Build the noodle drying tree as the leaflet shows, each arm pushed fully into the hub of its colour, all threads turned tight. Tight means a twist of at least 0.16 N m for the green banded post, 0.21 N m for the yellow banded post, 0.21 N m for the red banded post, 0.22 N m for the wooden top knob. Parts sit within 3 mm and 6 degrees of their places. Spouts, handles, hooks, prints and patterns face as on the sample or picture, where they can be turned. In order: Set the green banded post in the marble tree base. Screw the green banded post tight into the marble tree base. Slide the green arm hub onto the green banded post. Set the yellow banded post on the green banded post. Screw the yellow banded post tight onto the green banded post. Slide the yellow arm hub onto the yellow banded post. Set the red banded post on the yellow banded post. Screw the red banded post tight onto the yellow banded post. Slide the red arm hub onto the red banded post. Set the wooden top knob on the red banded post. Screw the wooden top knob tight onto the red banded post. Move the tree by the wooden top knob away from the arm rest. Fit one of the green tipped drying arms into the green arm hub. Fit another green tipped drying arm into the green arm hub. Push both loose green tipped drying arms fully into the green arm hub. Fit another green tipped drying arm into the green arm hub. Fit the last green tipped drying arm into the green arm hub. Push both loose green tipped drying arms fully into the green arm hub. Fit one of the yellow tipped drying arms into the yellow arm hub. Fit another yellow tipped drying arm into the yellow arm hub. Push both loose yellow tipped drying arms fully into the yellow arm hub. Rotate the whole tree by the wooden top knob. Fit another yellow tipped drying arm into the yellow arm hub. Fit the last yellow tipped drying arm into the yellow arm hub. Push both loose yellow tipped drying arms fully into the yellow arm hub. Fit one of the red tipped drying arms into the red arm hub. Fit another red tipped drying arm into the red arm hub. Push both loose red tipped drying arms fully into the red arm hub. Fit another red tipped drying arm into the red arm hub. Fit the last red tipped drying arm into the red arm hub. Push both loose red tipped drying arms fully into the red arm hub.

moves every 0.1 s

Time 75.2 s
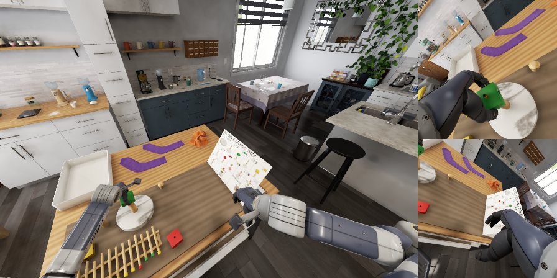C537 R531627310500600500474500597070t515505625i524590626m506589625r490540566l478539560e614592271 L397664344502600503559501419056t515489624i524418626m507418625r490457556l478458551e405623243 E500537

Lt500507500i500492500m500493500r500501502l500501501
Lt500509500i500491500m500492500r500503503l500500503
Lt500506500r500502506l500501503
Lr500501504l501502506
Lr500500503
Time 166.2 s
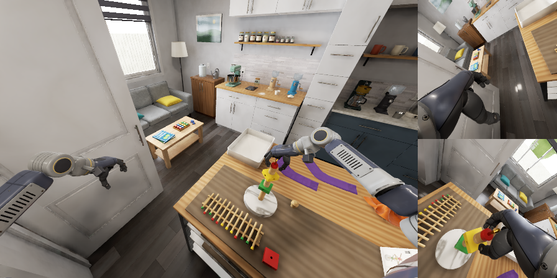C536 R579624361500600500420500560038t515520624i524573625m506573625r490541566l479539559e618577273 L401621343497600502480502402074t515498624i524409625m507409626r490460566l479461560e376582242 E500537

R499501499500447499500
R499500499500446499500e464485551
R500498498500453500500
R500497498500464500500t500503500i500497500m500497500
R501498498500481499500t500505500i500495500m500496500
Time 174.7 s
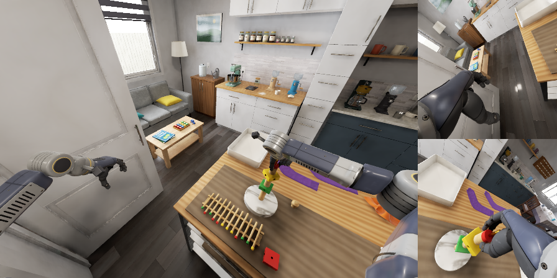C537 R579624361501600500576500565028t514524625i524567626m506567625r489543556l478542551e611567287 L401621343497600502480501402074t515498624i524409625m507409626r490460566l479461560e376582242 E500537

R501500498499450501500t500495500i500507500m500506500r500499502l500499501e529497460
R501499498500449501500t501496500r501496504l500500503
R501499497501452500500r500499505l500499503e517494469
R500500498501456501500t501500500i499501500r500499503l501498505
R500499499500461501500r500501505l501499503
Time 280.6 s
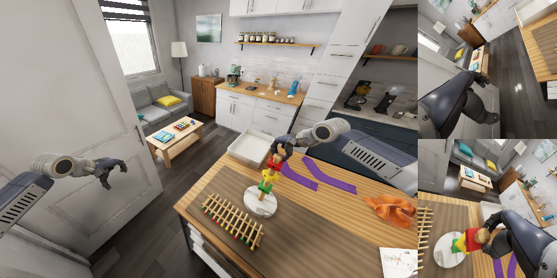C537 R579608361500600500468500595029t509524624i525570625m507567625r491540558l479540552e623559267 L400622343497600502480501402074t515498624i524409625m507409626r490460566l479461560e376583242 E500537

R498499498500492500500t500497500i500503500m500504500
R499499498500485500500t501495500i500505500m500505500r500500501l500500501
R499499498500478500500t504492500i500507500m500508500r500500503l500500503
R500500499500469500500t505494500i499504500r500500503l500499504
R500500499499465501500t505498500e490513520
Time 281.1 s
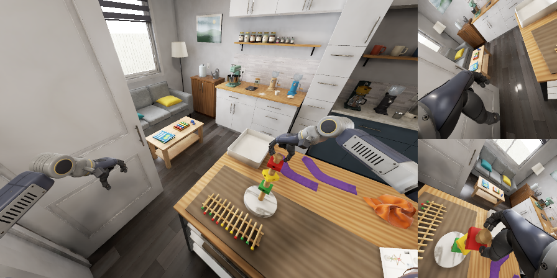C536 R579607362501600500437500577046t512516624i524577625m507576625r491540561l478540556e622566270 L401622343497600502480502402074t515498624i524409625m507409626r490460566l479461560e376583242 E500537

R500500499500469501500r500500502l501500504
R500499499501478500500t502506501i500496501m500496501r499501505
hold
Ri500495500m500496500l500500501
R501499497500502500500t500504500i500493500m500495500r500500501
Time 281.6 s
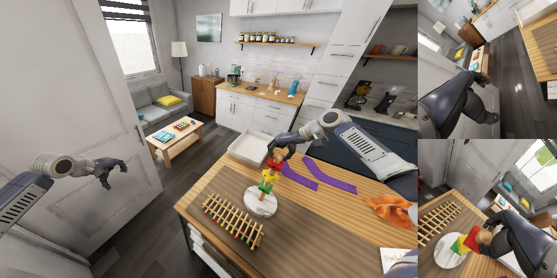C537 R578607361500600500415500553039t515520625i524574626m507574626r490540566l479539559e618568275 L401622343497600502480501402074t515498624i524409625m507409626r490460566l479461560e376583242 E500537

R501499498500503500500t500505500i500493500m500495500
Rt500505500i500497500m500495500
R500500499500505500500t500503499i499497499m500499499
R500500499500513500500t501516496i499491497m499493497r500500498l500500498
R501500499500522499500t503529491i498485496m499488495r500500497e507493487
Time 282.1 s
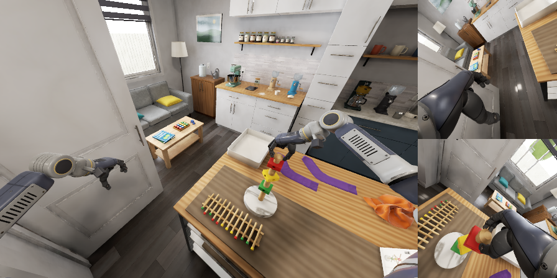C537 R579607361500600500419500559033t514522625i524570626m507570625r490540566l479539560e620568273 L401622343497600502480501402074t515498624i524409625m507409626r490460566l479461560e376583242 E500537

R501499499500532500500t505535487i498482494m499485494l501500497
R500499498500537500500t507534488r500500497e508479485
R500499499500532500500t510533488i496481495m500485495r500500497l501501497
R500499500501523500500t514533488m500484494
R501499500501513500500t516533488r500500497l500500498
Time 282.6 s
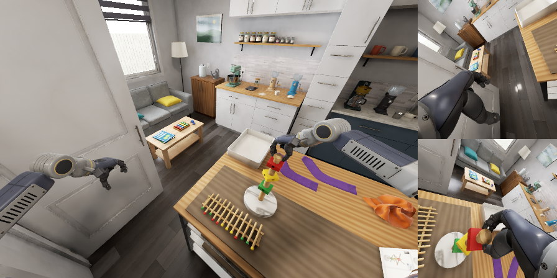C536 R578608361500600500462500593028t507525623i526567625m506569625r490540562l479540556e623560267 L401623343497600502480501402074t515498624i524409625m507409626r490460566l479461560e376583242 E500537

R501499499i496482494l500500498
Rt517534487r500501497l500500498
hold
Rt518534487r500501498l500501498
Rt515531490i496483494m499486495
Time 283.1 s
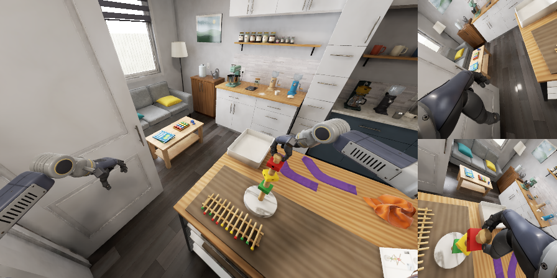C537 R578608361500600500468500595028t508525624i526567626m507568625r490541558l479540553e623559267 L401623343497600502480501402074t515498624i524409625m507409626r490460566l479461560e376583242 E500537

R500499499500500500500t508514497i498492498m499494498l500500499
R500499499499499500500t499500500i499500500m500501500r500500501l500499501
R500499499499497500500t499498500i500502500m500502500e499497502
R500499499500495500500t500498500i500503500m501503500
R501499498501490500500t501497500i500504500m500504500
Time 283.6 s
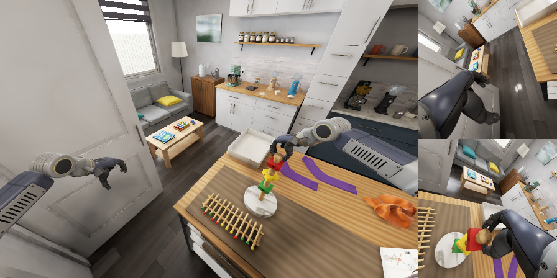C537 R579607361500600500463500593034t507522624i526570626m507571625r490541558l478540553e623558267 L401622343497600502480501402074t515498624i524409625m507409626r490460566l479461560e376583242 E500537

R501499498500483500500t503492500i499509500m500508500r500500502l501500502
R501500499500473500500t506493500i499507499m500505500r500499504
R500500499500465500500t506497500i499504499r500499504l501499505
R499500499500467500500r500500504l500499504e490511519
R499500499500473500500t503503500i499499500m500499500r500500504l500499504
